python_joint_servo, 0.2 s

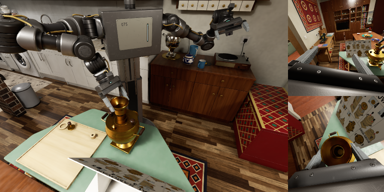R joints 103 46 -112 140 -54 -33 -37, 462 -197 303, 47 31 -83, 53 -85 -1, 86. L joints 1 62 51 134 -64 10 -105, 445 399 556, 80 -58 -15, -59 -72 -37, 110. Torso joints 875. Base. Camera 956 -260 713, -75 28 -60, 36 93 -1
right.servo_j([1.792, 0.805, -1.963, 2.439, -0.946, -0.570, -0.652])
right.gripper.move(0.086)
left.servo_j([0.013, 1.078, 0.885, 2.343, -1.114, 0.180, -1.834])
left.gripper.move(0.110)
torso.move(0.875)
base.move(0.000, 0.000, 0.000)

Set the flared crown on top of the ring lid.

right.servo_j([1.768, 0.814, -1.959, 2.424, -0.930, -0.574, -0.695])
right.gripper.move(0.076)
